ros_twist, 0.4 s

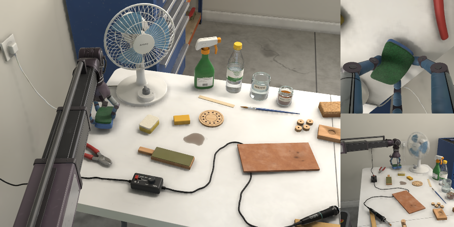R 818 203 782, 0 0 -100, -18 98 0, 65, tips 0 -43 146, 34 20 146, -33 20 147. Camera -192 -345 1728, 73 21 -65, 25 -97 -2

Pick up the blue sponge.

twist: {linear: {x: 0.000, y: 0.000, z: 0.054}, angular: {x: 0.00, y: 0.00, z: 0.00}}
gripper: {position: 0.049}
thumb: {thumb_x: 0.000, thumb_y: 0.000, thumb_z: 0.000}
index: {index_x: 0.000, index_y: 0.000, index_z: 0.000}
middle: {middle_x: 0.000, middle_y: 0.000, middle_z: 0.000}
